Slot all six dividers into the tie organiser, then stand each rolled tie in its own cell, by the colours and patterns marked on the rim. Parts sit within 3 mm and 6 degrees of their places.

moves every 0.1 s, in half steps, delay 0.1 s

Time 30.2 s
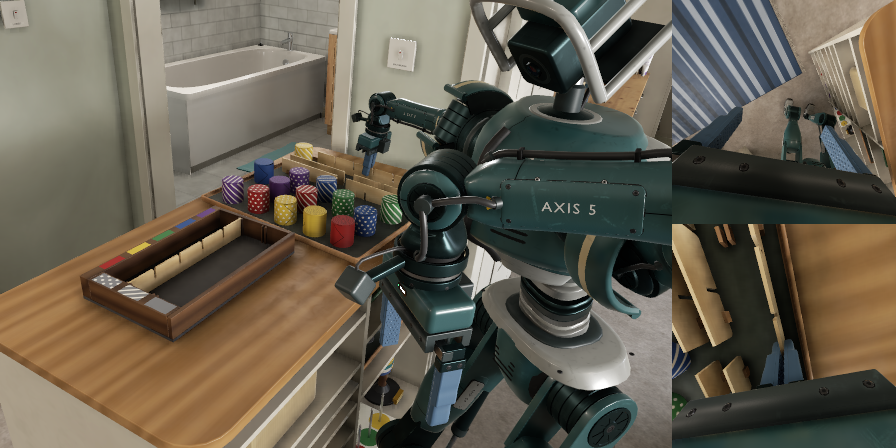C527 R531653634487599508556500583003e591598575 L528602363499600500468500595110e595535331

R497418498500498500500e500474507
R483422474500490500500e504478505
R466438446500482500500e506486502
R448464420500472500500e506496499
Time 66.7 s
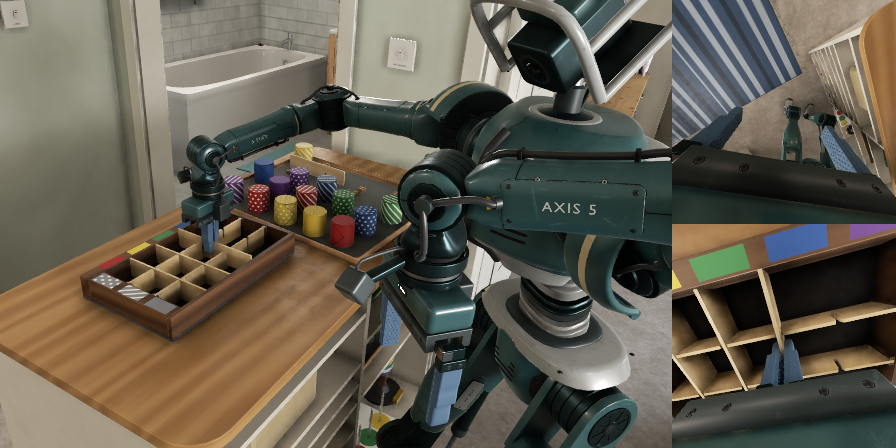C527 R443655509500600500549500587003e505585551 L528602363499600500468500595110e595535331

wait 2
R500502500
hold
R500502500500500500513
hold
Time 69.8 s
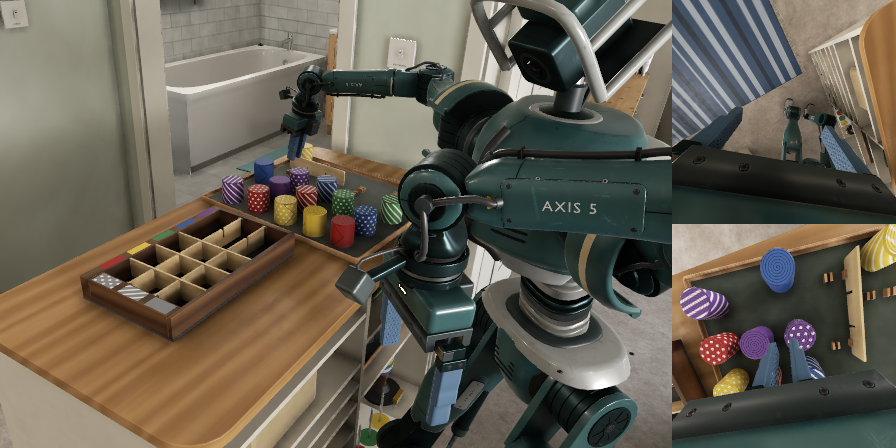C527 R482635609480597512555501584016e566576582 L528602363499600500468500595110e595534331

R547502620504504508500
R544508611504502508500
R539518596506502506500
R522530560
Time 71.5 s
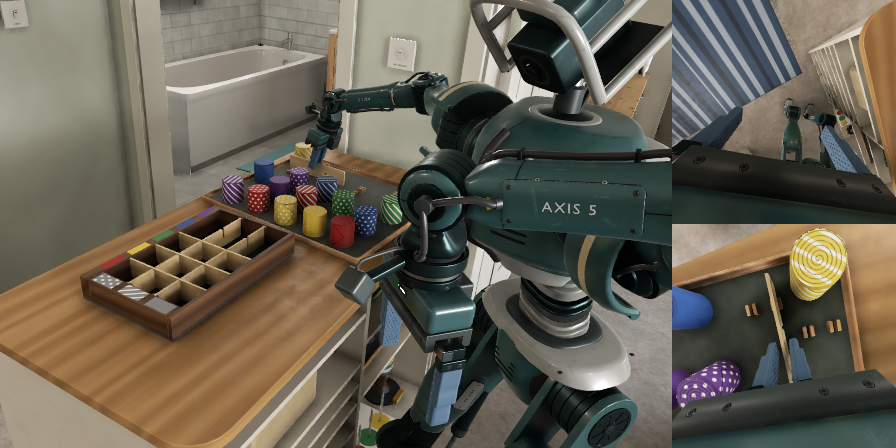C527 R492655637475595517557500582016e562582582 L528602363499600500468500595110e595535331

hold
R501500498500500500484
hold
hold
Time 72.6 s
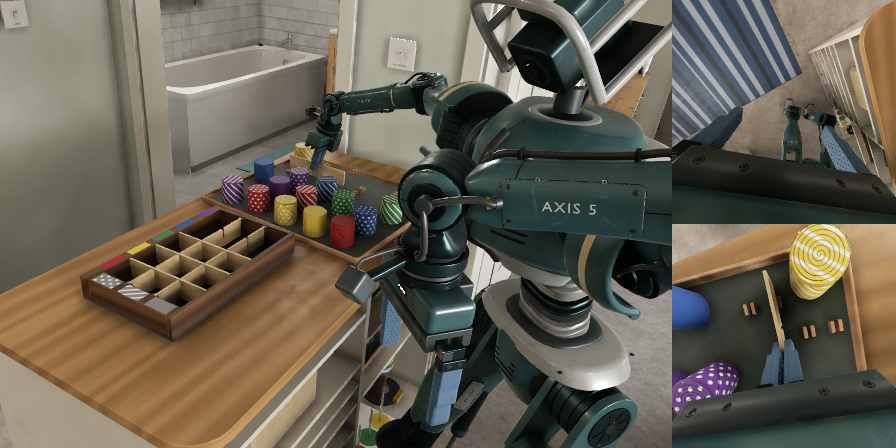C527 R493655637475595517557500582003e563581582 L528602363499600500468500595110e595535331

R500434500
R499422497
R492422480e519488501
R484432458e524492499
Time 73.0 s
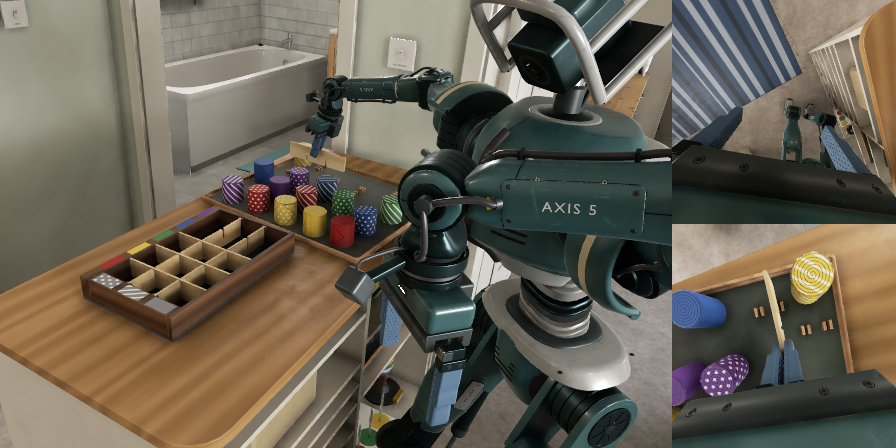C527 R492639635475596516557501582003e567578582 L528602363499600500468500595110e595535331

R472458426500498500500e522494500
R463486401
R459500389500498500500
R459502389500496500500
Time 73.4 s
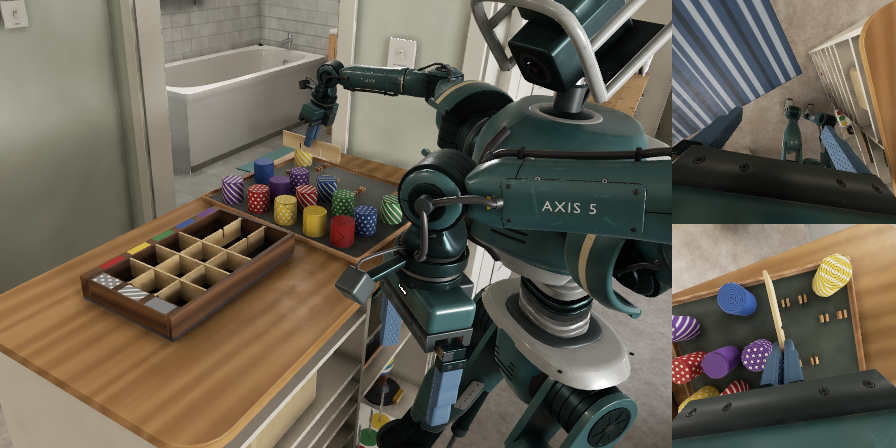C527 R486633618475595517556500583003e570576582 L528602363499600499468500595110e595534331

R459502389
R456500386e477504502
R457500387498498499500
R457500387500496500500
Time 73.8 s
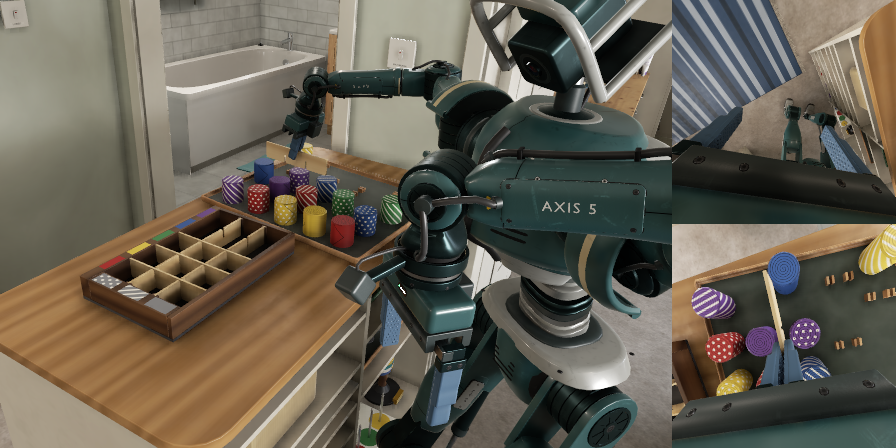C527 R476633591475595516554500584003e566576582 L528602363499600499468500595110e595534331

R459500389500496500500
R458500386
R458500386497498501500
R457500387
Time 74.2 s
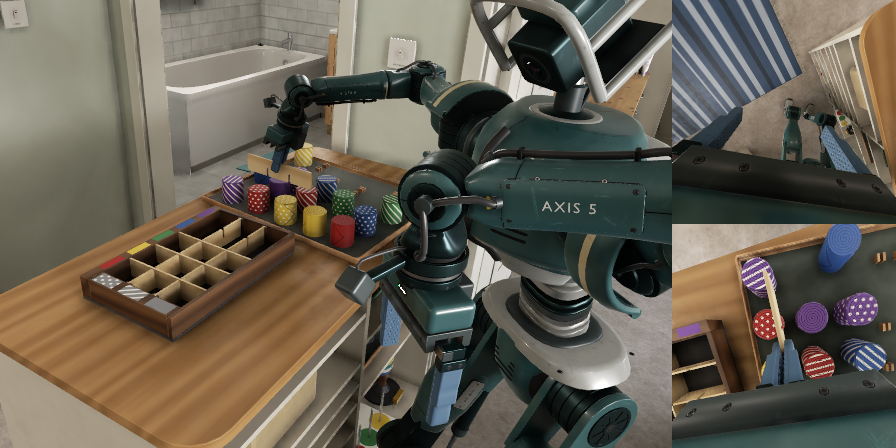C527 R467633566475595515552500585003e554576581 L528602363499600500468500595110e595534331

R459500389500496500500
R458500386
R456500386
R458502390500498500500
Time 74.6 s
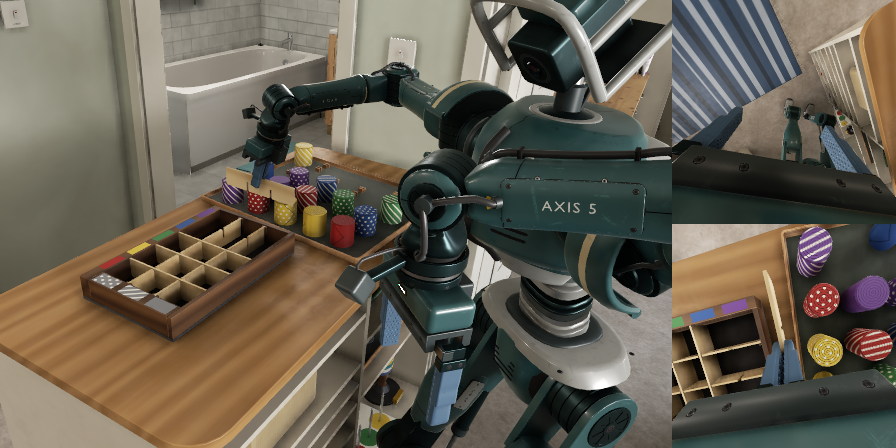C527 R460633545474595515551500586003e536577576 L528602363499600500468500595110e595534331

R462512398499496502500
R468522414e432506462
R481532446
R491534477
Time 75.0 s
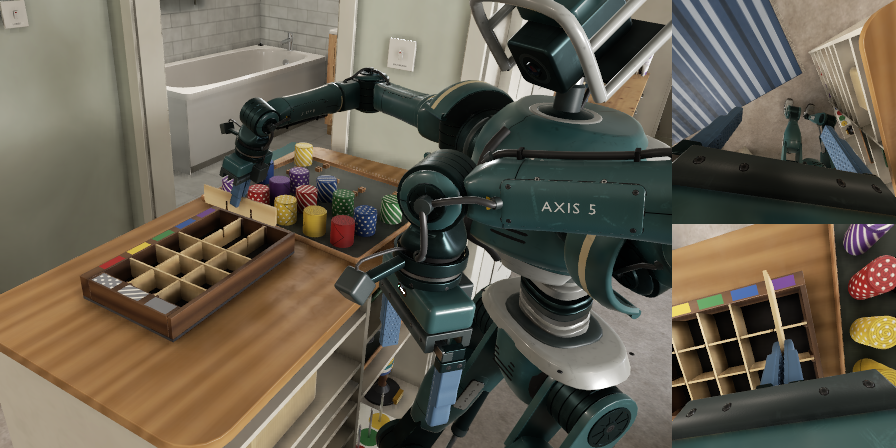C527 R452637524474595515549500587003e522579568 L528602363499600500468500595110e595534331

R499524497
hold
hold
R500500500
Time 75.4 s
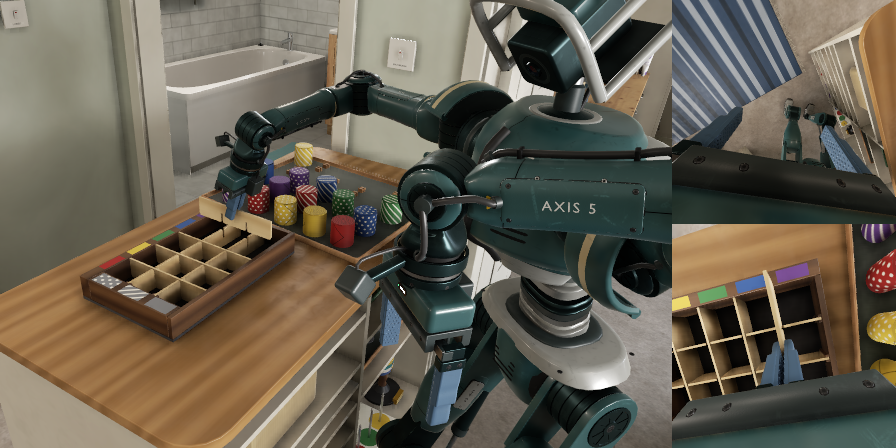C527 R452640523474595514549501587003e522580568 L528602363499600500468500595110e595534331

R500502500
R500508500501498498500
R500512500
R500516500
R500518500
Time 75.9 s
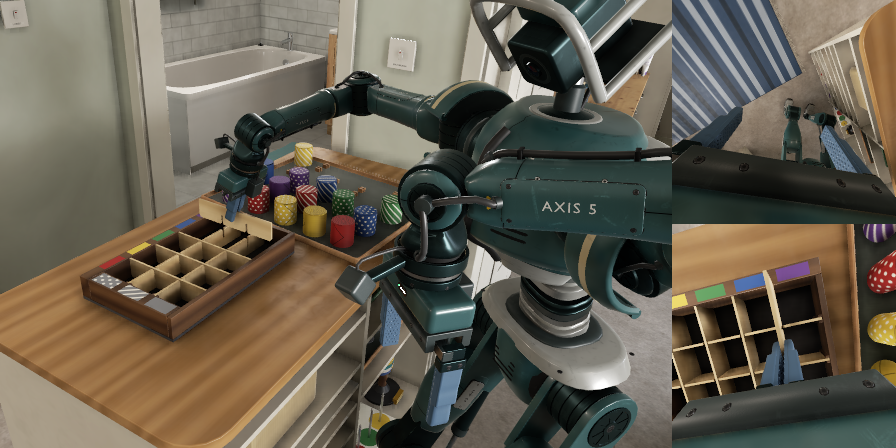C527 R452643523474596514548500587003e521580567 L528602363499600500468500595110e595534331

R500518500
R500520500
R500528500
R500534500
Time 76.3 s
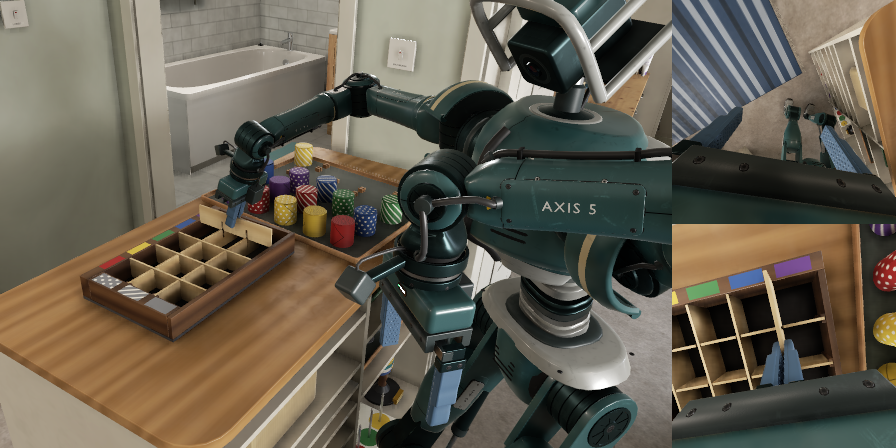C527 R452647523474595514548500587003e521581567 L528602363499600500468500595110e595534331

R498534499
R500532500
R500526500
R500518500
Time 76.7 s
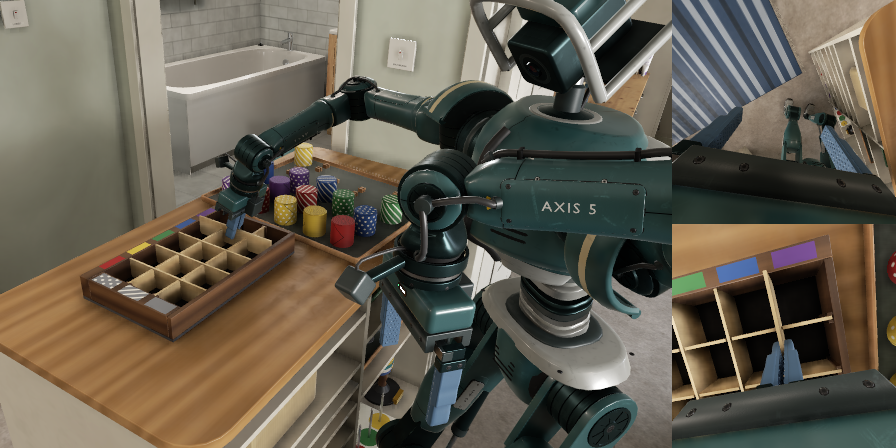C527 R452654523474596514549500587003e520583566 L528602363499600500468500595110e595534331

R500508500
hold
hold
R500502500500500500513
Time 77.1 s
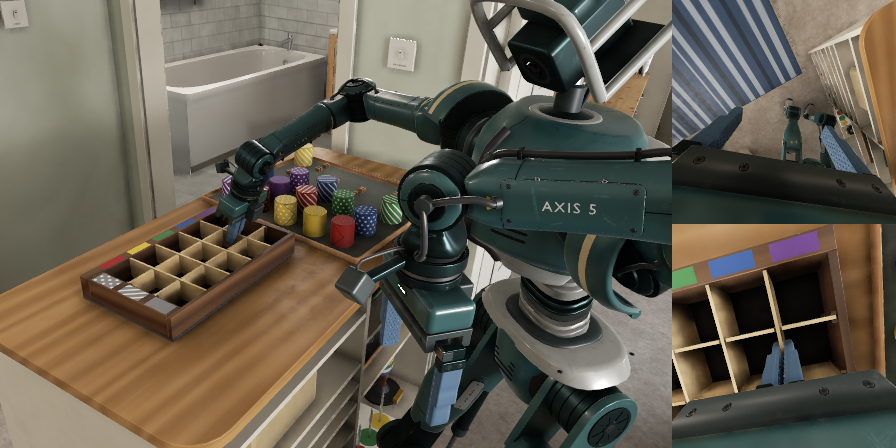C527 R452656523474596514549500587003e520583566 L528602363499600500468500595110e595534331

hold
hold
hold
hold
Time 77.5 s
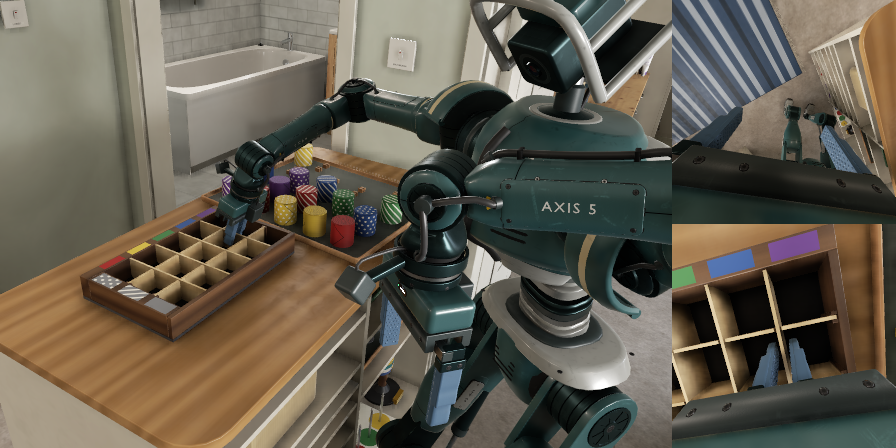C527 R452656523474596514549500587016e520583566 L528602363499600500468500595110e595534331

hold
hold
hold
R500480500
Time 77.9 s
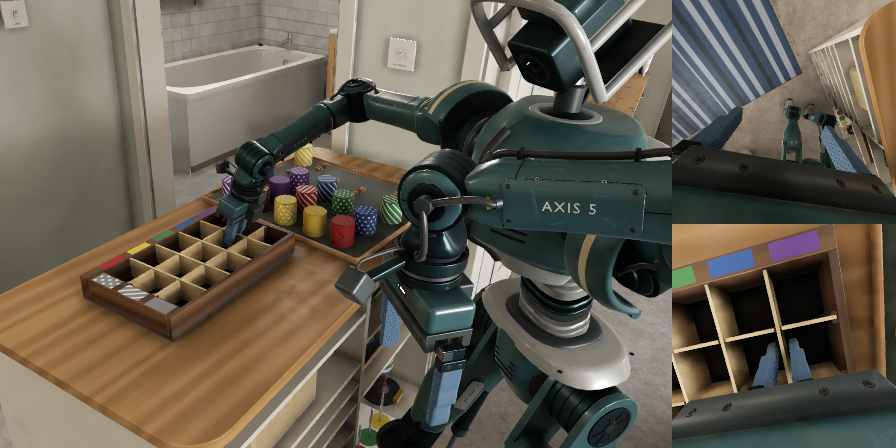C527 R452656523474596514549500587016e520583566 L528602363499600500468500595110e595534331

R502456501
R503434507
R510424514500500500540
R523426534498500499540
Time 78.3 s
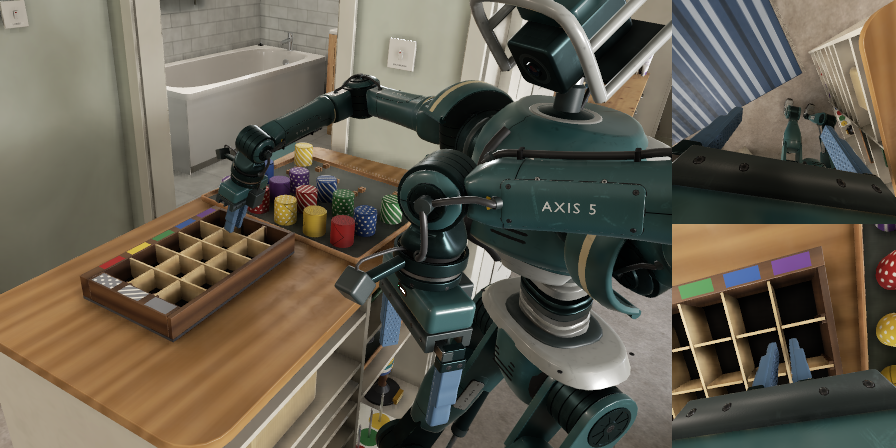C527 R453643525474595514548500587020e523581568 L528602363499600500468500595110e595534331

R539440557499500497540
R554466577499500497540
R564486588498500496534
R567498595
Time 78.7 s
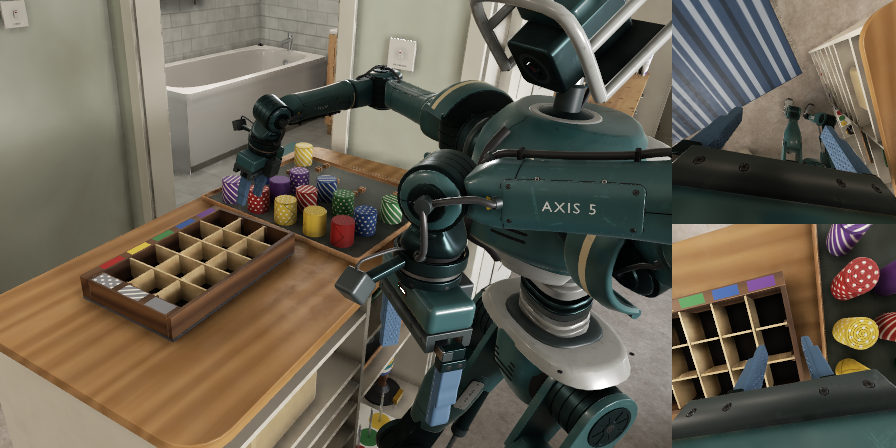C527 R465635543476596513548500587061e539577577 L528602363499600500468500595110e595534331

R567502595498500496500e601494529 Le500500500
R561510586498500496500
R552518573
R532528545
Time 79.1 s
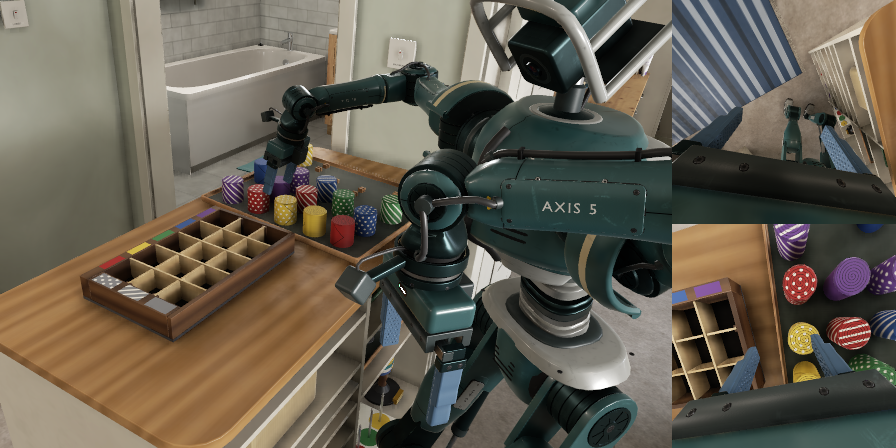C527 R476637559478597512548501588072e558576581 L528602363499600500468500595110e595534331

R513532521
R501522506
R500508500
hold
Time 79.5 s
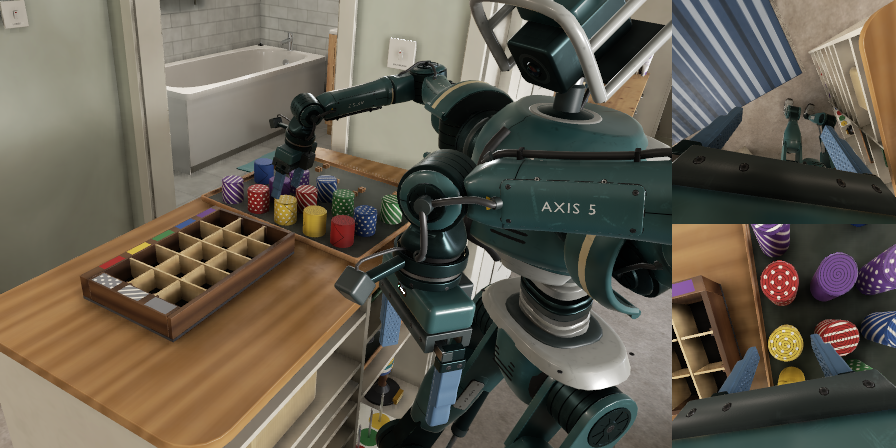C527 R478641561478597512548500588072e560575582 L528602363499600500468500595110e595534331

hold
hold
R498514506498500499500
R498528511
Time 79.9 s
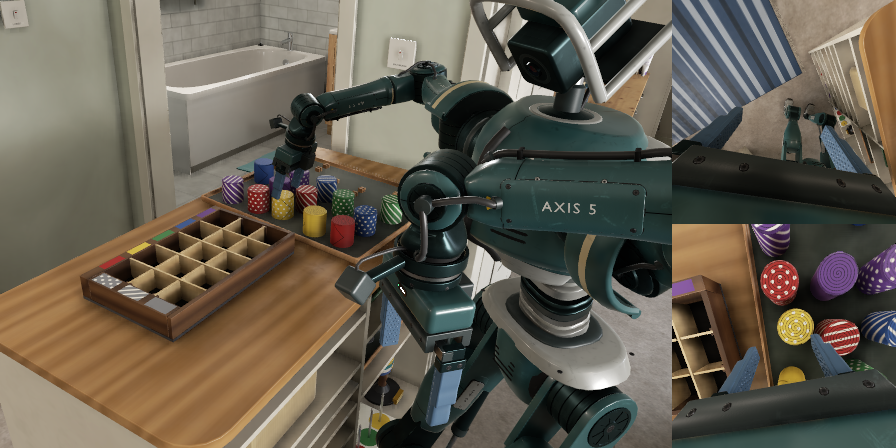C527 R478643562478597511548501587072e560575582 L528602363499600500468500595110e595534331

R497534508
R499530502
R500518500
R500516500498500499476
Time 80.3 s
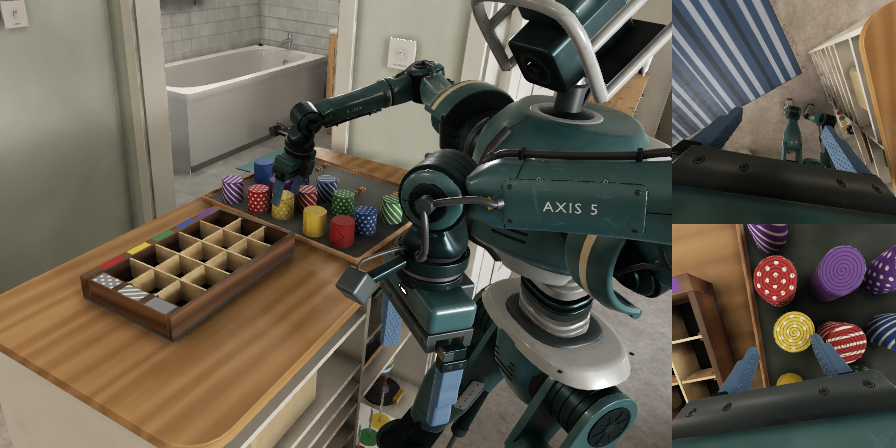C527 R478646563478597512549500587073e559575581 L528602363499600500468500595110e595534331

hold
hold
hold
hold
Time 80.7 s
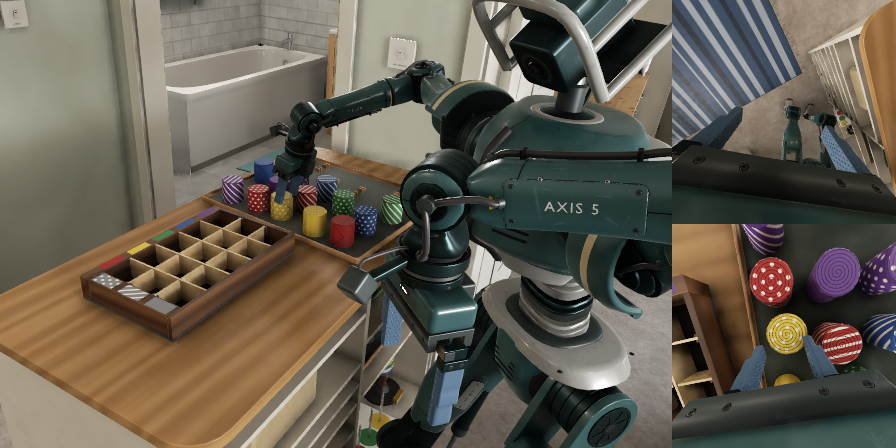C527 R478646564479597513549499587051e559575582 L528602363499600500468500595110e595534331

hold
R496514492494498501500
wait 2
R497502501500500500500
hold
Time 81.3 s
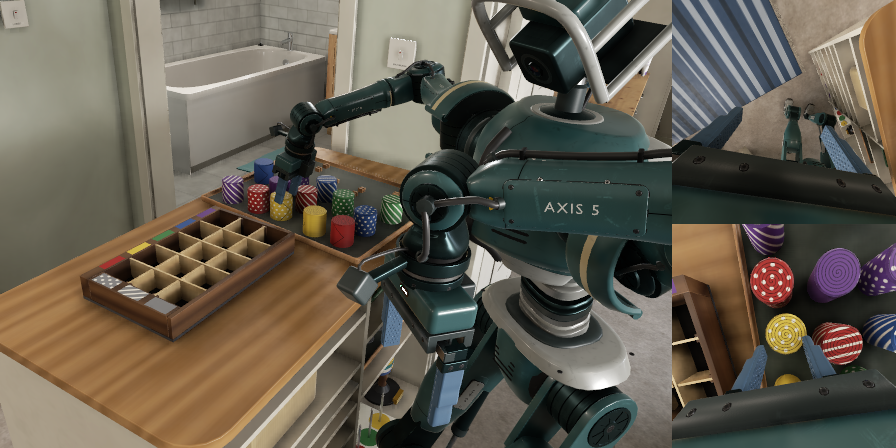C527 R478646564479597515549498587049e559575581 L528602363499600500468500595110e595534331

hold
hold
R500500500500500500500
hold
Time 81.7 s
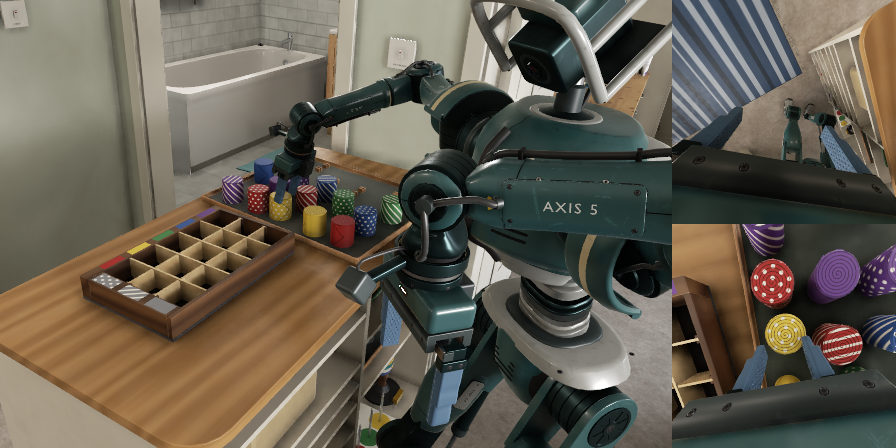C527 R478646564479597515549498587049e559575581 L528602363499600500468500595110e595534331

hold
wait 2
R500500500500500500523
hold
hold
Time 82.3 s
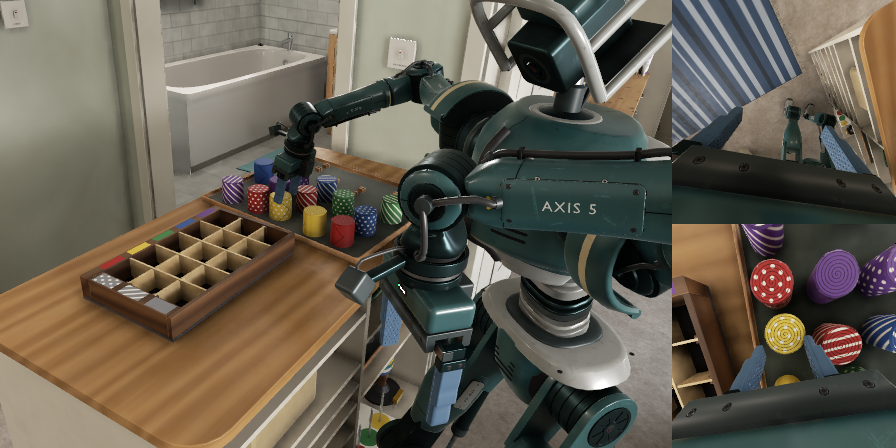C527 R478646564479597515549498587067e559575581 L528602363499600500468500595110e595534331

hold
hold
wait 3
R499494494494498501500
R498486492
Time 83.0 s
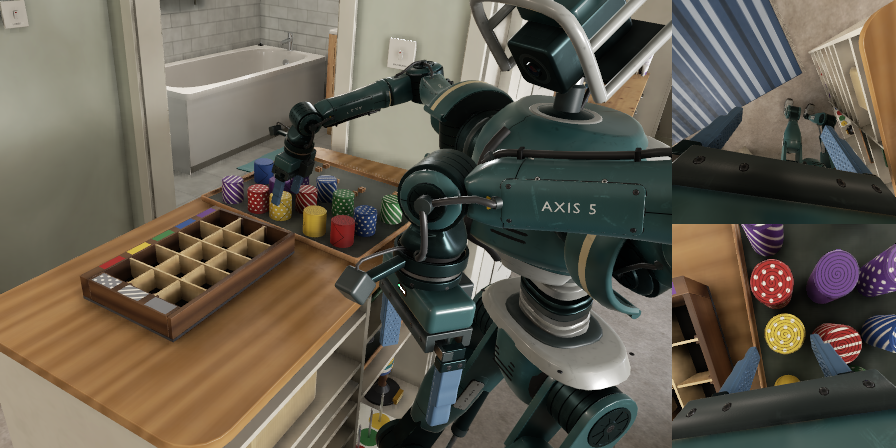C527 R478646563478597513549499587072e559575581 L528602363499600500468500595110e595534331

R501476496
R501474498
R501484498
R500494500
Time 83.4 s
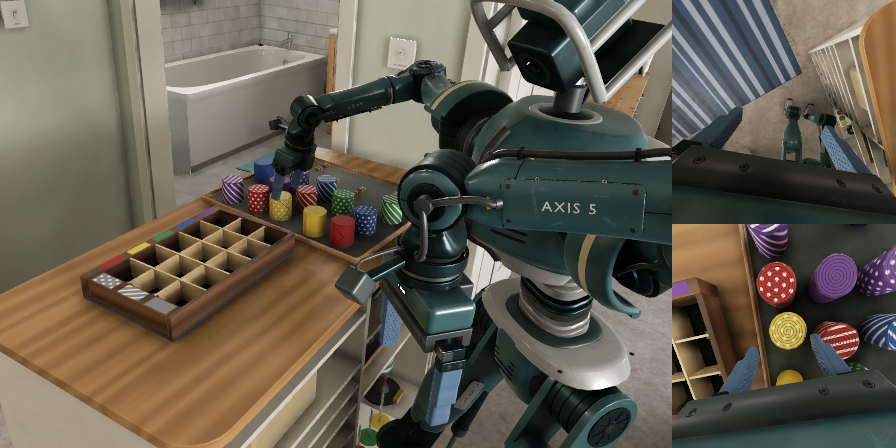C527 R478641563478597512548500587072e560575582 L528602363499600500468500595110e595534331

hold
hold
R493500510500490500500
R485500519498480499500
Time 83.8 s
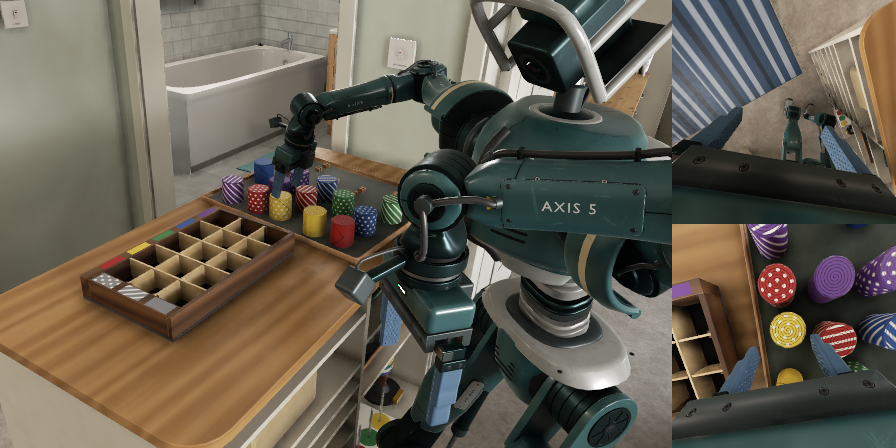C527 R477641564478597511544500590072e560575582 L528602363499600500468500595110e595534331

R483500522498476499500
R485500519500478500500
R492500512
R497500505500496500500
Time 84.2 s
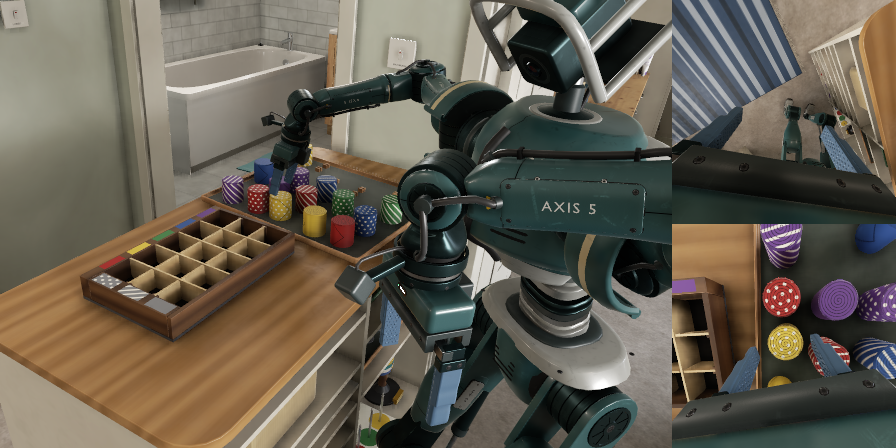C527 R474641567477597508533500594072e560575582 L528602363499600500468500595110e595534331

hold
hold
R501514498
R501528498499500502500
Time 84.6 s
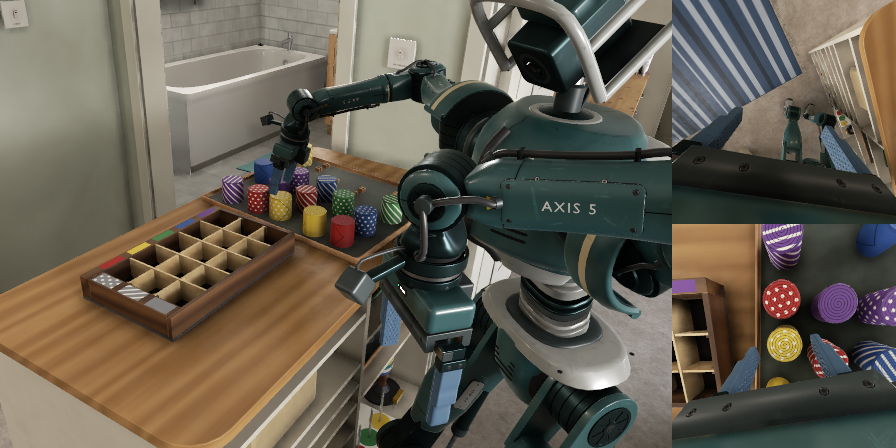C527 R474643567477597507533501595072e559575581 L528602363499600500468500595110e595534331

R500534500
R498530499
R499518497
hold
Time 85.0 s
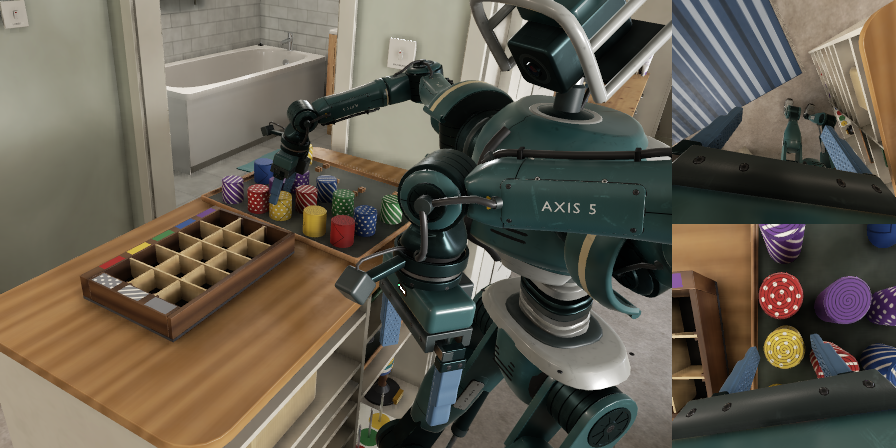C527 R474648567476597507533501595072e558574581 L528602363499600500468500595110e595534331

R502500501
R502500501500500500477
hold
hold
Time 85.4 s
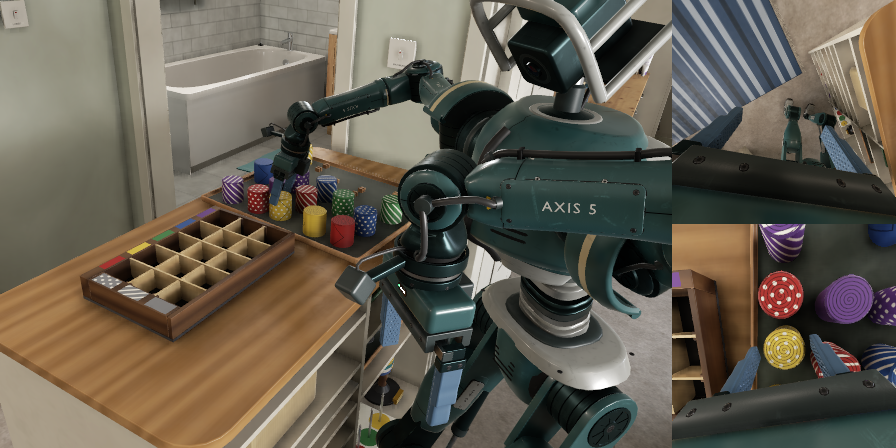C527 R474648567476597507533501595060e558574581 L528602363499600500468500595110e595534331

hold
hold
hold
R500500500500500500494
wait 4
R500476500
R500450500e513504502
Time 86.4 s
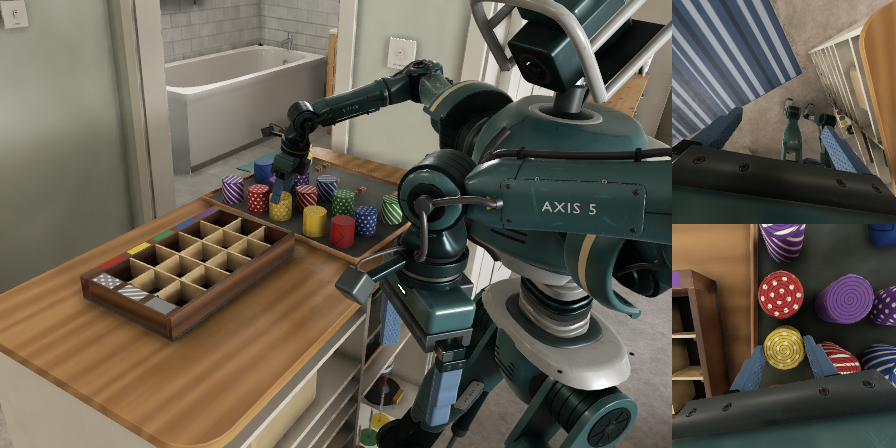C527 R474647567476597507533501595054e559574581 L528602363499600500468500595110e595534331

R500428500e512506501
R496416495e507502500
R479422474e479504498
R458442448
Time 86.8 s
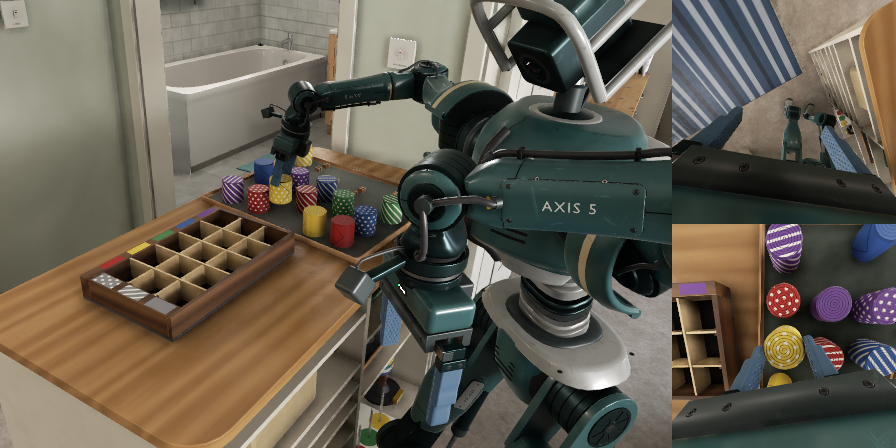C527 R473630565476597507532501595054e559575582 L528602363499600500468500595110e595534331

R437468422
R423490406
R417498397
R417500397
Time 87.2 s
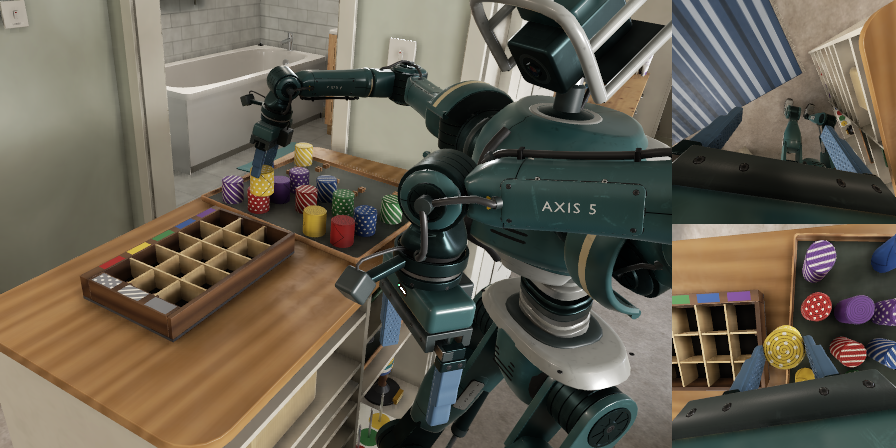C527 R458626546477597507532501595054e538577577 L528602363499600500468500595110e595534331

R419500398
R421500399
R421500399e402500430
R419500398
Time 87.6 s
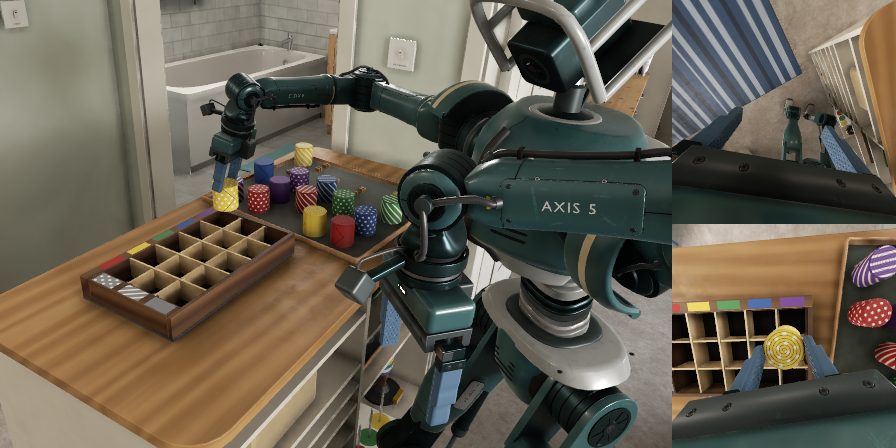C527 R441626524477597507533501595054e516578563 L528602363499600499468500595110e595534331

R419498398
R421500399
R423502403
R431506413
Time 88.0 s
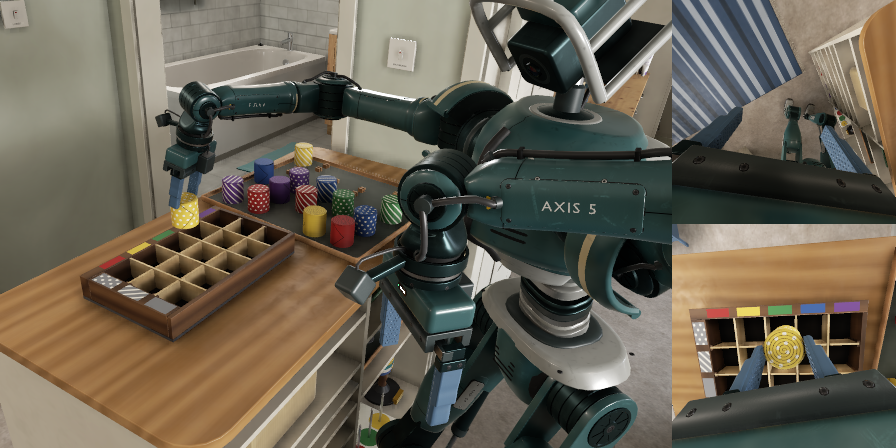C527 R426626505477597507533501595054e499579542 L528602363499600499468500595110e595534331

R454520443
R479532474
R493524496
R497508501
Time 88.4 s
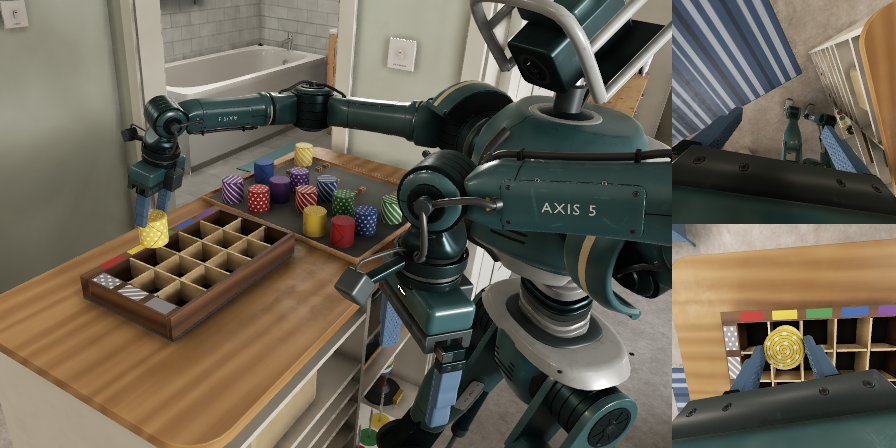C527 R418630494476597507533501595054e494580532 L528602363499600500468500595110e595534331

hold
hold
R502520501
R500538500
